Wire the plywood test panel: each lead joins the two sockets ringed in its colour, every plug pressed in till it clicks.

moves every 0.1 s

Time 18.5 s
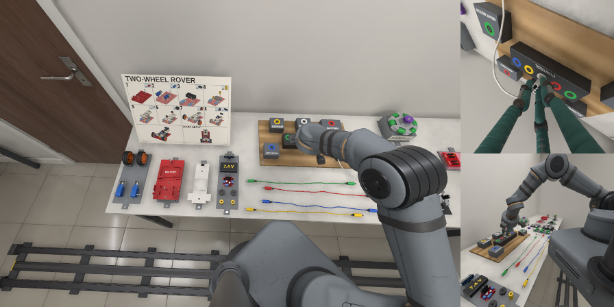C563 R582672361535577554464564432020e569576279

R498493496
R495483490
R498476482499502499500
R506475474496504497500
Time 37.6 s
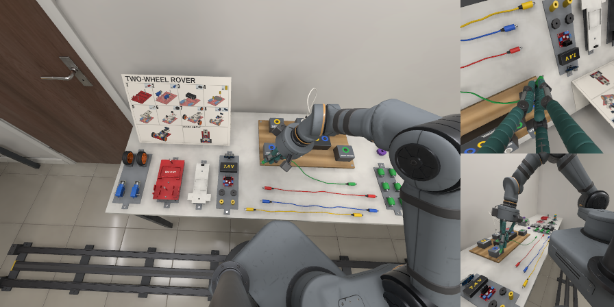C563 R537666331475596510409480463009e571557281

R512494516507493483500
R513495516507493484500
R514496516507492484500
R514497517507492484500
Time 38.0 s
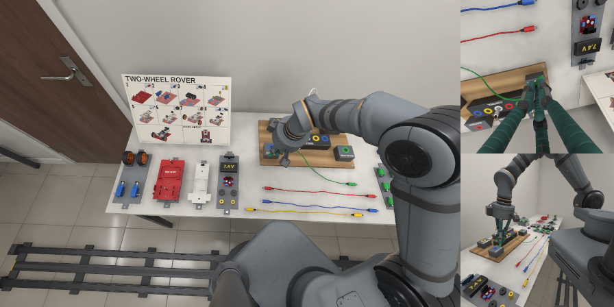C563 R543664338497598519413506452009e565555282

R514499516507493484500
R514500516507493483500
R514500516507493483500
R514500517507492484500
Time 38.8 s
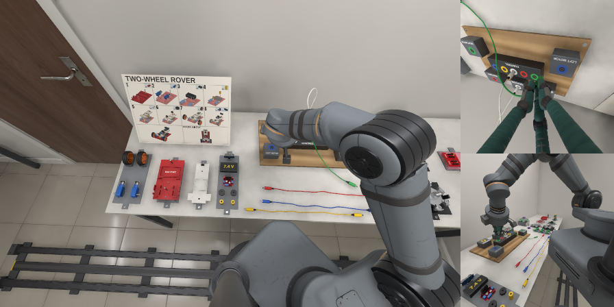C563 R555663353534584542439554441009e555563285

R517502518506495488500
R516502517503497493500
R511501510501498496500
R504501503
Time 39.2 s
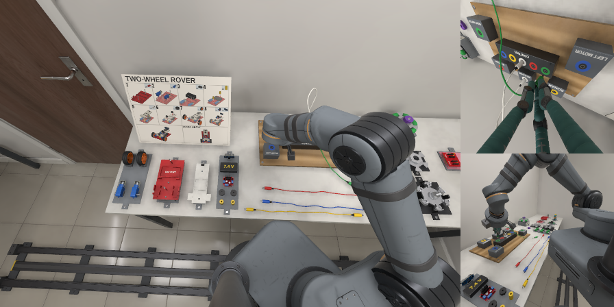C563 R561664360541577548450564441009e554567287

hold
hold
hold
hold
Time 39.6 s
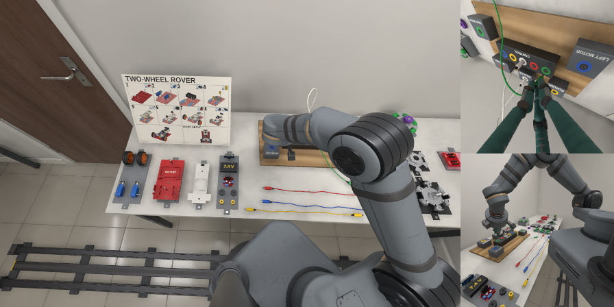C563 R561664360542577549451564441009e554567288

hold
R501501500
hold
hold
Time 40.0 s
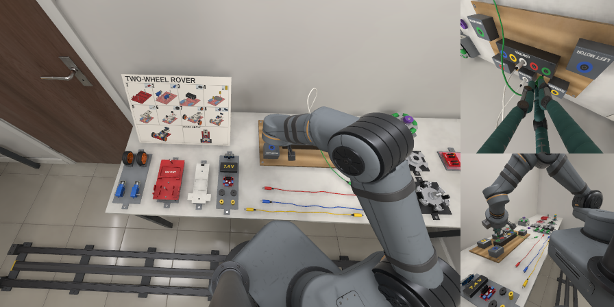C563 R561664360542577549451564441009e554567288

hold
hold
hold
R500506503
R500511507499500499500
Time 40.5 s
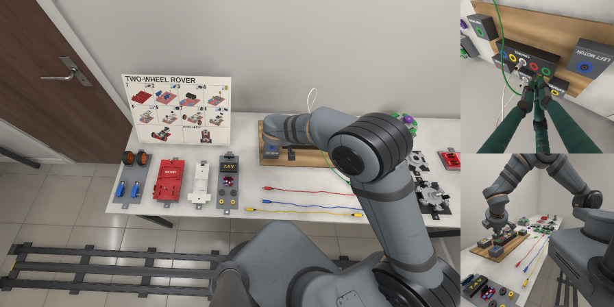C563 R561665361542577549451564441009e554568289

R500513506
R500512503500500499500
R500509500
R500506499
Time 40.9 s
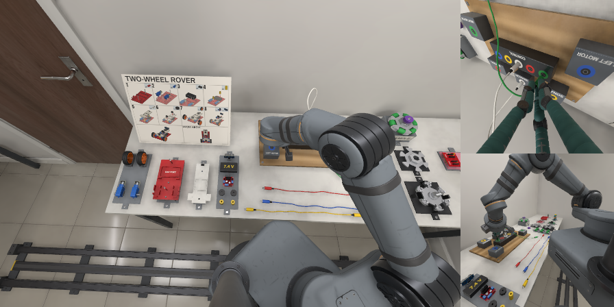C563 R561670362543576548451565441009e552572291

R500506500
R500507500
R500509500
R500511500
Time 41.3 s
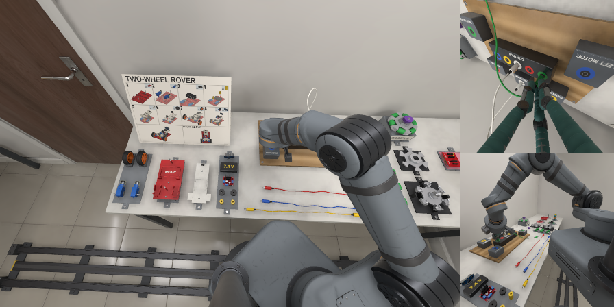C563 R561671363544576549452566442009e552574292

R500512500
R500511500
R501511500
hold
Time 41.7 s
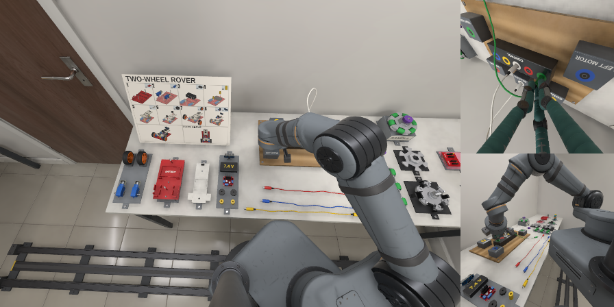C563 R561672363544575550452566443009e551575293

hold
R501504500
R501498500
R501497500
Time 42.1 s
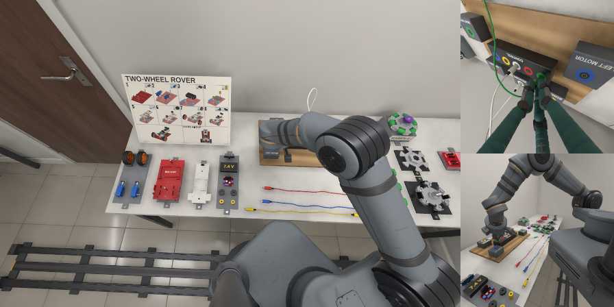C563 R561672362543576548452565441009e552573291

hold
hold
hold
hold
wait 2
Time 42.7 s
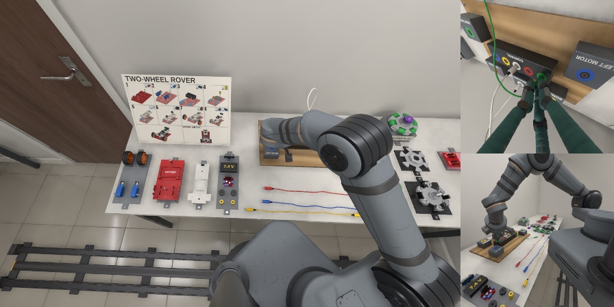C563 R561672362543577548451564441009e552573291

hold
R500500499500500500500
hold
hold
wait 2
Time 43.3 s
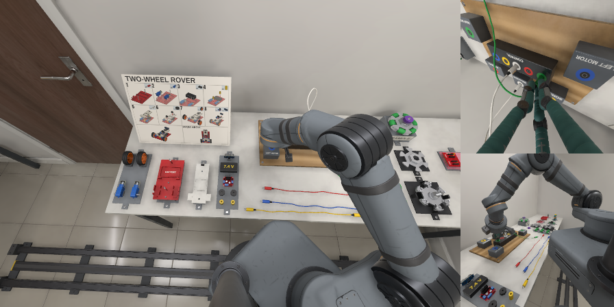C563 R561672362542577548451564441009e552573292

R500500499500500500511
hold
hold
R500500500
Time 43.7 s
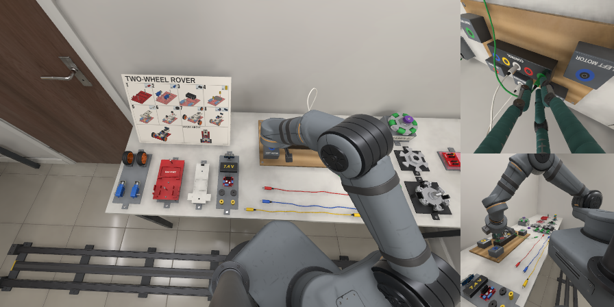C563 R561672362542577548451564441020e552573292

R498494497500500499500
R494483492
R496475484499502499500
R507475473495505498500
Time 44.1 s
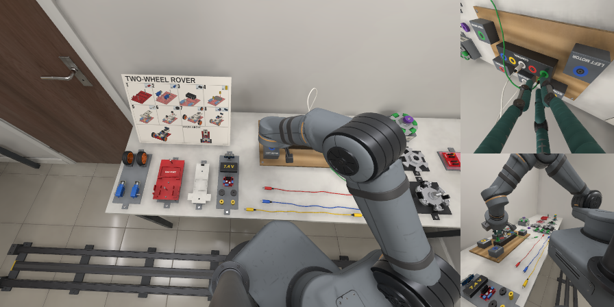C563 R561664357544577546451564441020e552568288

R519481468492508497500
R529490468489511496500
R534497470486512495500
R535501472485513495500
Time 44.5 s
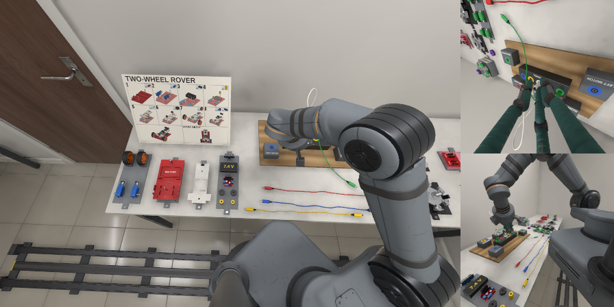C563 R573660343554580525445556438020e555561287

R536504474486514495500
R538507476486513495500
R538509478486513495500
R538510480486513495500
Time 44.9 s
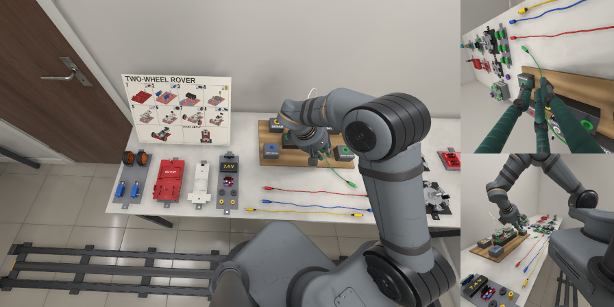C563 R589663333562578496436548439020e560564295

R538512481486513495500
R539513483487513494500
R540514484487512494500
R539515485487511495500
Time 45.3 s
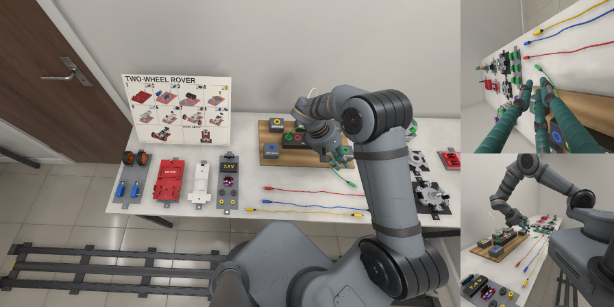C563 R607669325564569468428540443020e567573308

R535514488490509496500
R529512490495505498500
R519508493498502499500
R508503496
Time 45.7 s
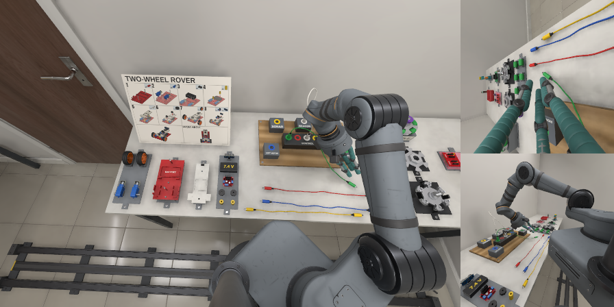C563 R618674321563565457425538446020e574581314

hold
hold
R500500500
R502505498
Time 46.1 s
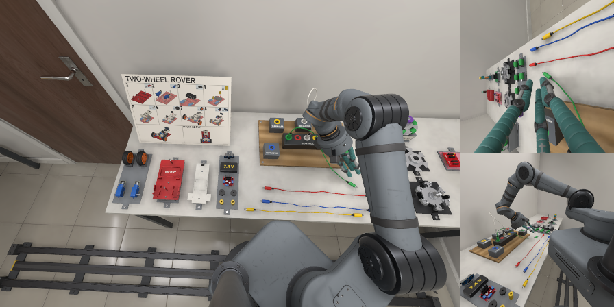C563 R618674321564565458425538446020e574581314

R505512495500502500500
R507520492500504499500e507517502
R508526491500504499500e508521501
R506525493500503500500
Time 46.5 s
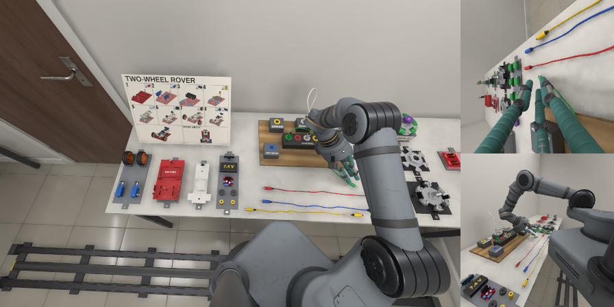C563 R621683318562564454423539449020e577588315

R502519497
R500513500
R500510500501500500500
R500507500
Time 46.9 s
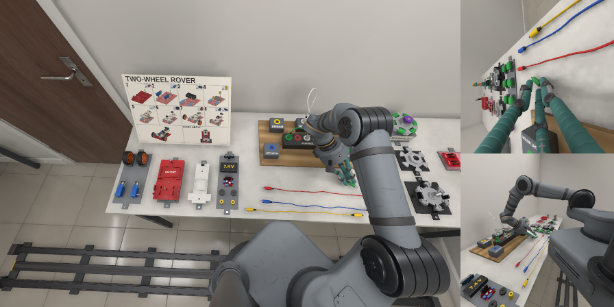C563 R621689317562564454423539450020e578594316

R500504500
R500503501500500501490
R500504501500500501490
R500504501500499500490
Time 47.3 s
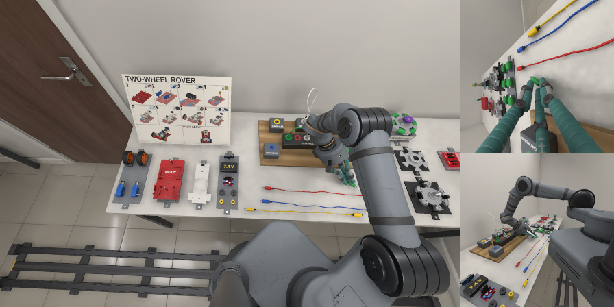C563 R621690318562564454423539450013e578595317

R500503500500499500484
R500502500500500501500
hold
hold
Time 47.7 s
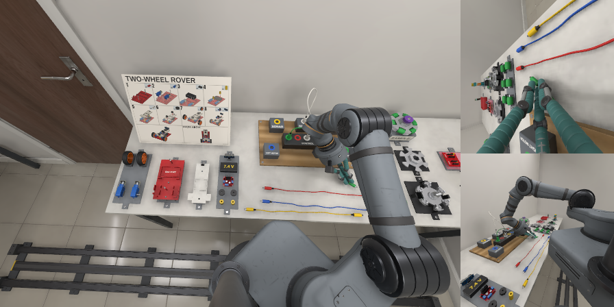C563 R621690318562564454423539450009e578595317

hold
hold
R501492499501500501500
R501482499503501503500
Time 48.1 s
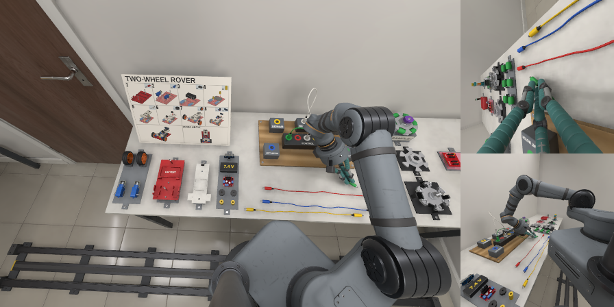C563 R621688317561565455422539451009e578593316

R501478500508503506500
R501481501511504508500
R501484502513505510500
R502485503514506511500
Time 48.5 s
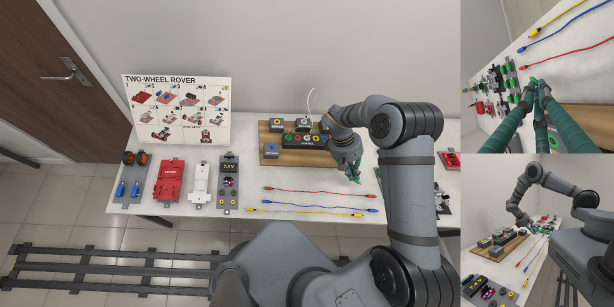C563 R622680318549580465415536462009e584578306

R502486503514506511500
R502487504514505511500
R502487507514505511500
R503488508514505511500
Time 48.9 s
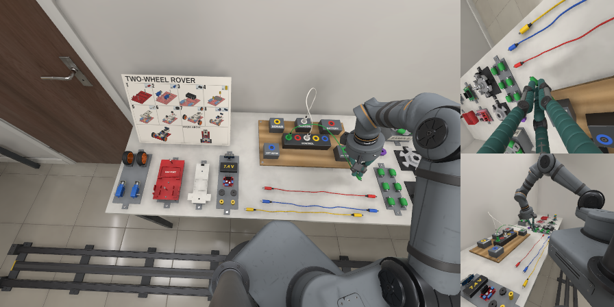C563 R623674321533593481407528477009e593566293

R503489508514505511500
R503489508515505511500
R503490509515505511500
R504490509514505511500
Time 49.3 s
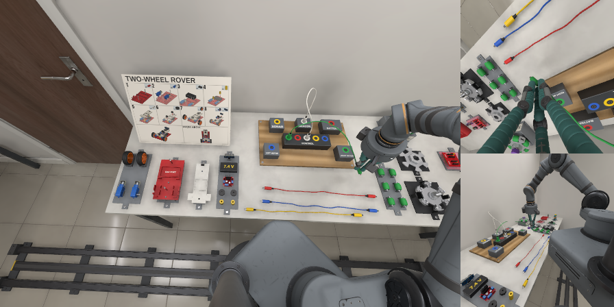C563 R624669324516599500402516489009e600560281

R504491510514505511500
R503492511514505511500e515498475
R503492511515505511500
R502492511515505511500
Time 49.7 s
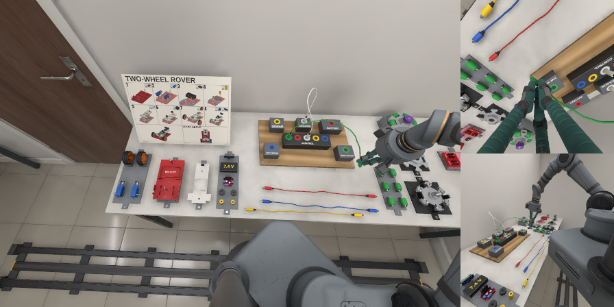C563 R626665329501598521400501498009e607558271

R502493513515505511500
R501494514515505511500
R500495514515505511500
R499496514515504511500
